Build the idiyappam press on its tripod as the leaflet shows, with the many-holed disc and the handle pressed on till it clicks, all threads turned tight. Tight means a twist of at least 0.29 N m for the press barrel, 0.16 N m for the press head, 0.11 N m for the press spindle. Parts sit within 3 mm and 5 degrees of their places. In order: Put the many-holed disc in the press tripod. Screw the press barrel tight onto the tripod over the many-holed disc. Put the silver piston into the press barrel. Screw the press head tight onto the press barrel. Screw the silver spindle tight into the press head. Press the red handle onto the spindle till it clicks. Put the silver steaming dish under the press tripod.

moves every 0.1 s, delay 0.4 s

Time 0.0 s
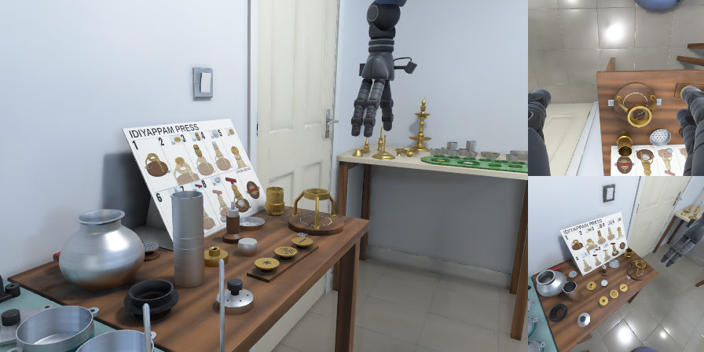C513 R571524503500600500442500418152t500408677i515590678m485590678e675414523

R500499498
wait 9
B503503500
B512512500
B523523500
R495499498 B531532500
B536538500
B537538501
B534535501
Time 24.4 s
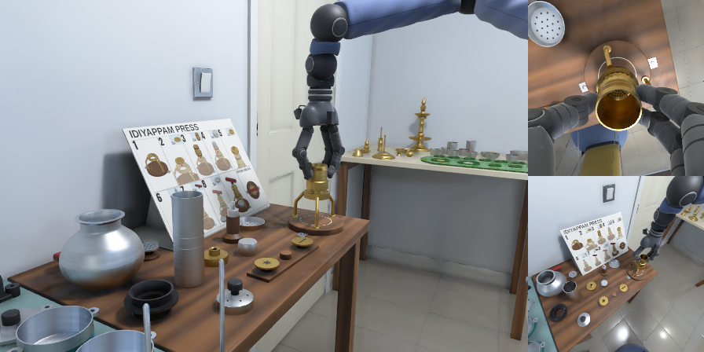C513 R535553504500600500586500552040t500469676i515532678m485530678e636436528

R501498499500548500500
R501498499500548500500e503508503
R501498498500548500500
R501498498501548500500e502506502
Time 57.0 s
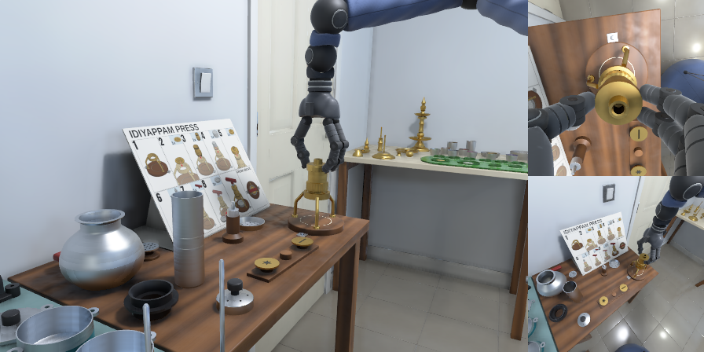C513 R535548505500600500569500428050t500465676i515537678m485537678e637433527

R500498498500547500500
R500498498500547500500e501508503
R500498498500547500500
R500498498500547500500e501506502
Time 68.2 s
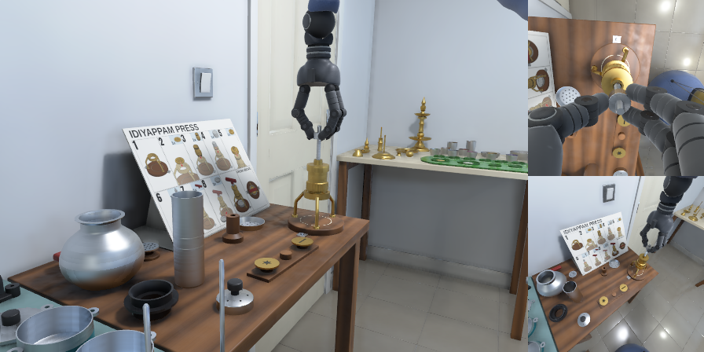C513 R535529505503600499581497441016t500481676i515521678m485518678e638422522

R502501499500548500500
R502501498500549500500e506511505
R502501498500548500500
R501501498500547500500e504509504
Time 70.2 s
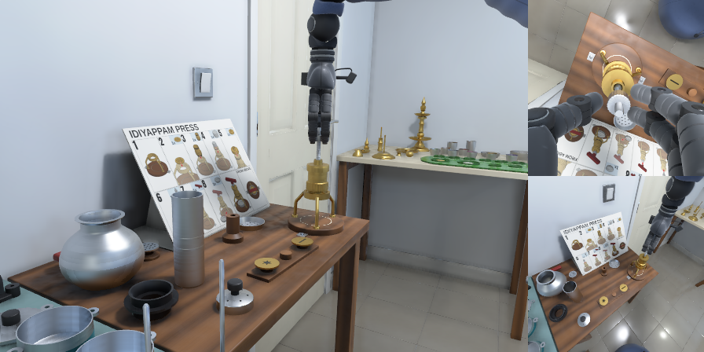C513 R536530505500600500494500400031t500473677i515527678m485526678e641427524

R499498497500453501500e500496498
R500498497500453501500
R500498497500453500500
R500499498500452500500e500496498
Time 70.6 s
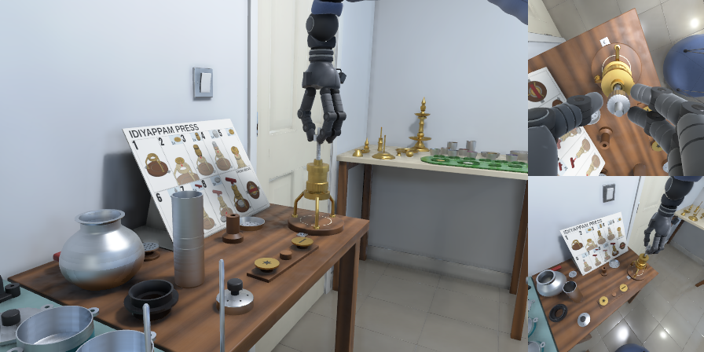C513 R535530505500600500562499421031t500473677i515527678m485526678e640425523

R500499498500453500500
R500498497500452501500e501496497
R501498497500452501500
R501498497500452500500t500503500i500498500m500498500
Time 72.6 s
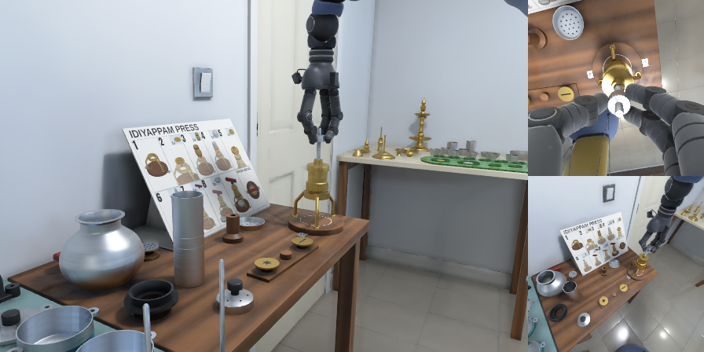C513 R535531504500600499578500563017t500480677i515520678m485520678e640419520

R501499499500548500500e500508504
R501499499500548500500
R501499499500547500500e501508504
R501499499500547500500
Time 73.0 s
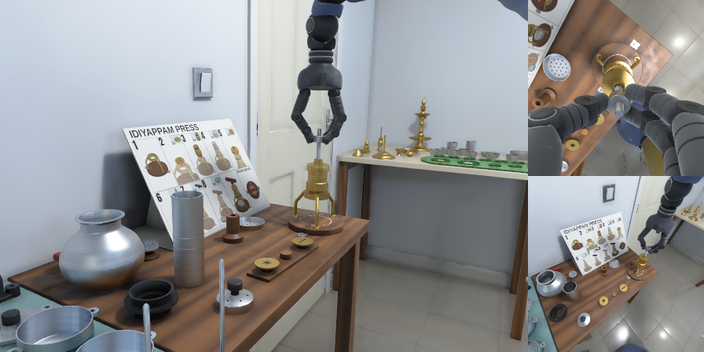C513 R535531505500600500600500494016t500481677i515520678m485520678e640422522

R501499499500548500500e501507503
R502499498500548500500
R502499498500548499500
R501499498500548499500e501507504
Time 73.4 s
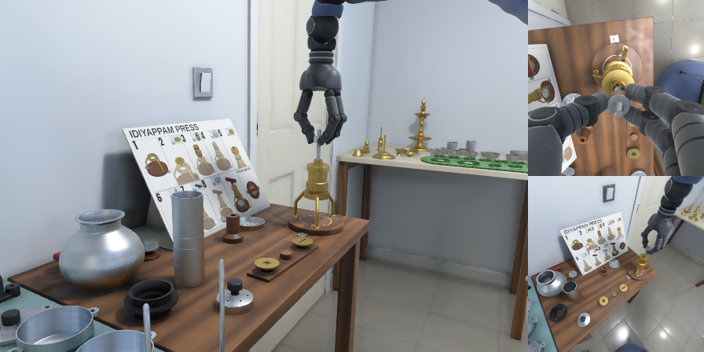C513 R535531505500600500571500430016t500481677i515520678m485519678e641425523

R501499498500548500500
R501499497500547500500e503506503
R501499497500547500500
R501499497500548500500e501507503
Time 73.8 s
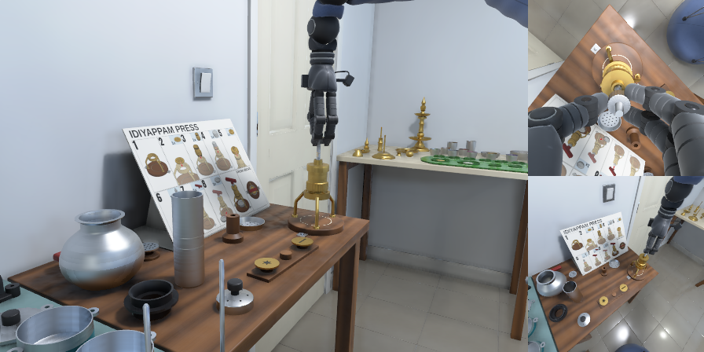C513 R536532505500600500507500400016t500481677i515520678m485519678e641428525

R501499497500548500500
R500499497500548500500e501506503
R500499497500548500500
R500499497500546500500e499506502
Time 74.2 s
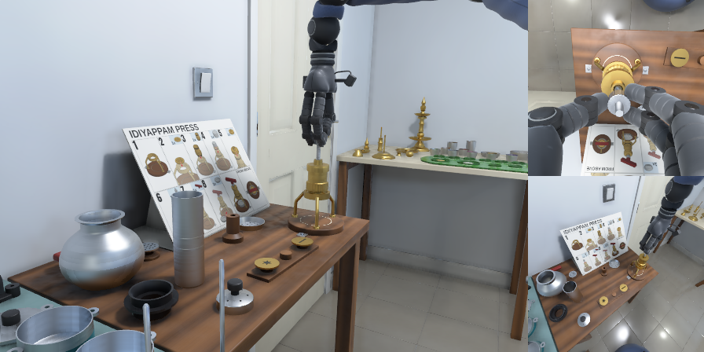C513 R536532505500600500439500421016t500481677i515520678m485519678e641430526

R499499497500546500500t500511496i500493498m500493498e500499499
R499499497500547500500t500503499i500498499m500498499
R499499497500545500500t500499500i500501500m500501500e500503501
R499499498500515500500t500498500i500502500m500502500
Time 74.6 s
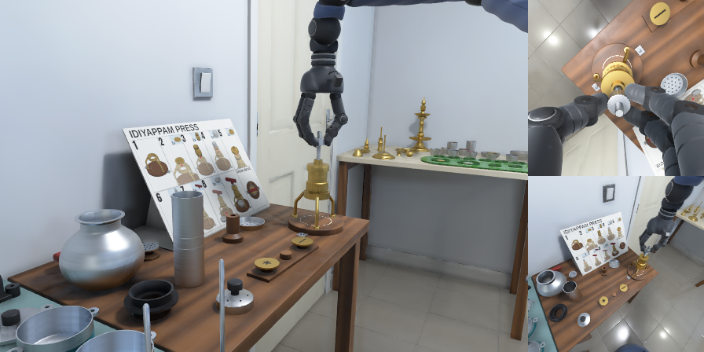C513 R537533505500600500402500481016t500481677i515520678m485519678e641432527

R500499499501477500500t500497500i500504500m500503500
R501499500500457500500t500495500i500505500m500505500e502499500
R501499500500452500500t500494499m500505500
R500498500500452500500t500496499m500503500e502498499
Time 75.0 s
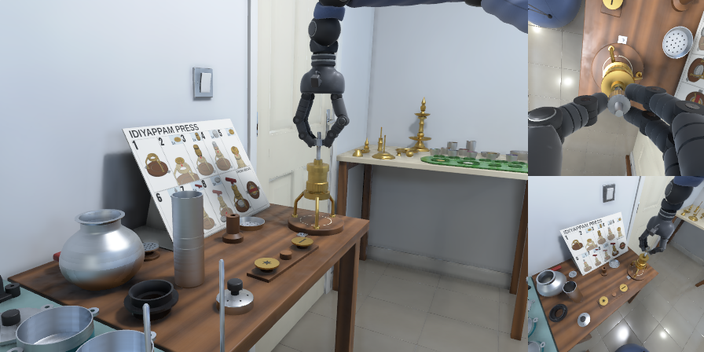C513 R537533504500600499412500548018t500479677i515520678m485520678e641432526

R500499499500453500500
R500498499500453500500e500496498
R500498500500452500500
R499498499500452501500e501498499
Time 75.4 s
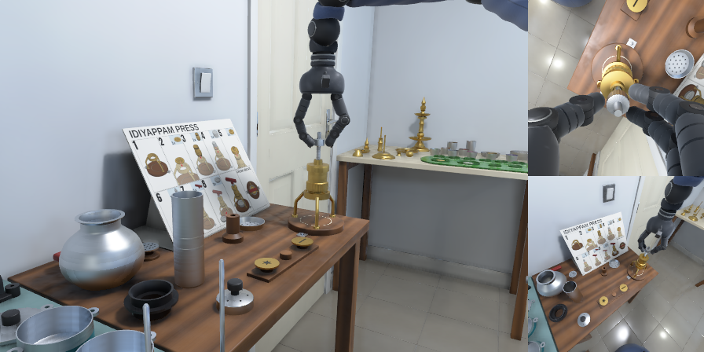C513 R536533504500600500400500500028t500474677i515525678m485525678e641430526

R499499499500452500500
R499498499500453500500e499496498
R499499499500452500500
R499498498500452501500e500496498
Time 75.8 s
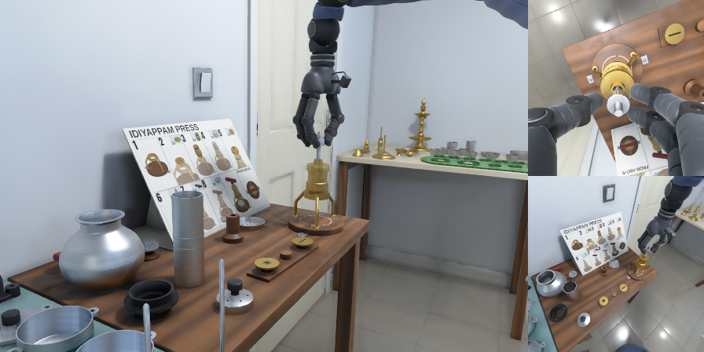C513 R536533505500600500425500434031t500472676i515526678m485526678e641428525

R499498498500452501500
R500498498501453500500e499496498
R500499498501453500500
R498498498500452500500e499496498
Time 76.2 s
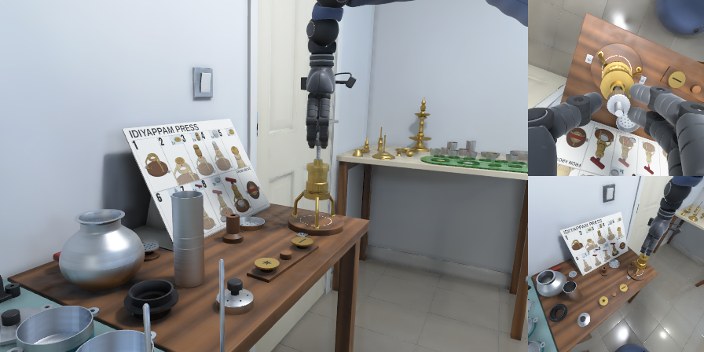C513 R536533505500600499488499401031t500472676i515526678m485526678e640426524

R499498498500453500500
R500498498500453500500e500495497
R500499497500452500500
R499498497500452501500e500495497
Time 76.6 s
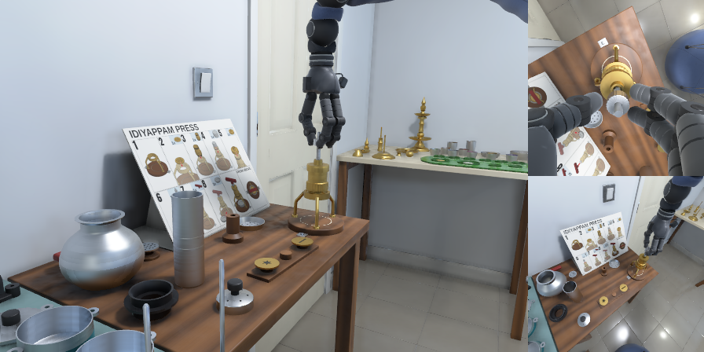C513 R536533505500600500557500418031t500472676i515526678m485526678e640424523

R500499497500452501500
R501498497500453500500
R501498497500453500500e500495497
R501498498500452500500
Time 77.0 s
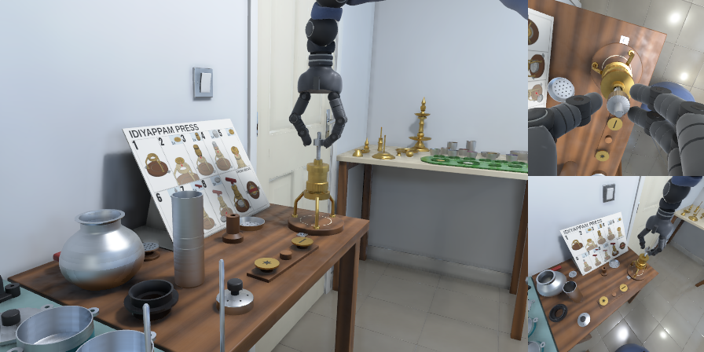C513 R535533505500600500597500476031t500472676i515526678m485526678e639421521

R501499497500452500500t500504500i500495500m500496500e501495497
R501499497500452500500
R501498498500459500500i500495500m500496500
R501498499500477500500t500504500i500495500m500496500e501498499
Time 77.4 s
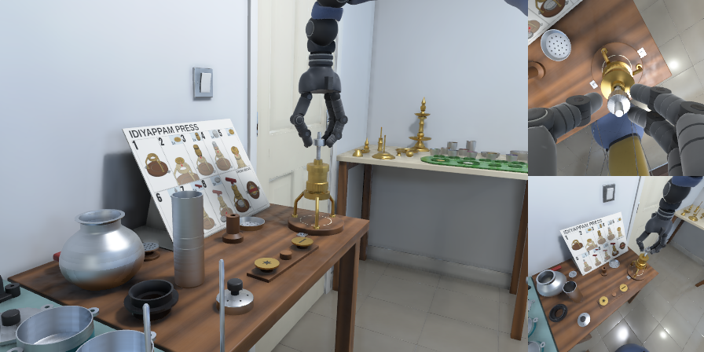C513 R535533504500600500589500546031t500472676i515526678m485526678e639418519

Ri500495500m500496500
R500499498500499500500t500504501i500501500m500496501
Rt500501500i500498499m500499500
Rt500505498i500494498m500496498
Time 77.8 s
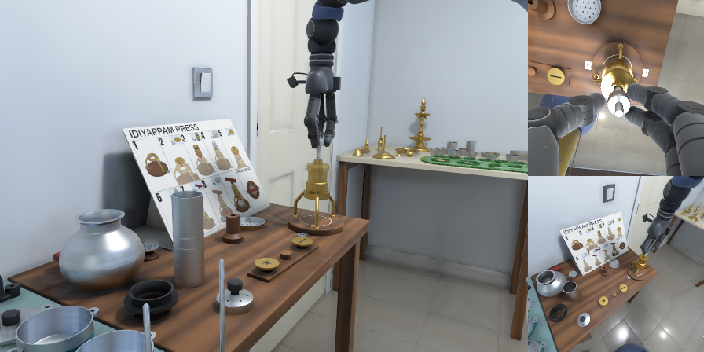C513 R536533504500600500539500592024t500476676i515522678m485522678e639416518

R500499498500506500500t500510495i500489496m500491496e502508505
R500499499500524500500t500508497i500490497m500492497
R499499499500541500500t500508497
R499499499501547500500
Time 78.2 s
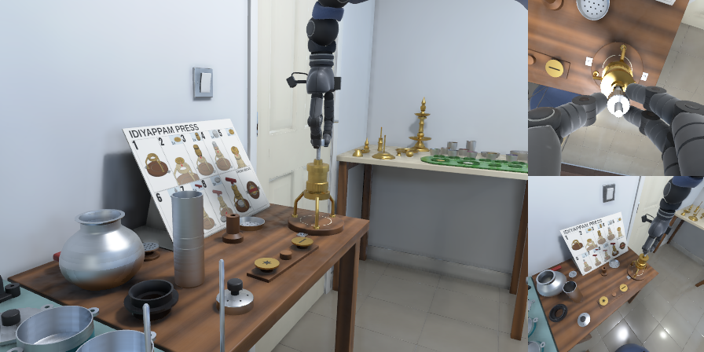C513 R536533504500600500532500595020t500478677i515521678m485520679e639415517

R499499499501548500500t500510496i500491497m500492497
R499499499500547500500t500511496i500490497m500491497e501508505
R499499499500548500500t500512495i500489496m500490496
R500499499500548500500e501508505
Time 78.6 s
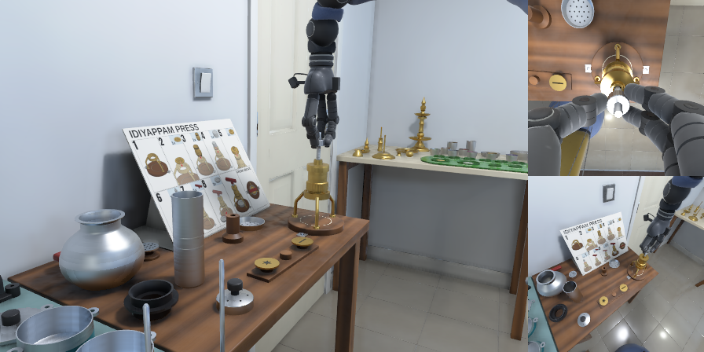C513 R535533504500600499561500579017t500479676i515519678m485519678e639418519

R500499500500548500500
R500499500500548500500e502508504
R500499499501548500500
R501499499501548500500
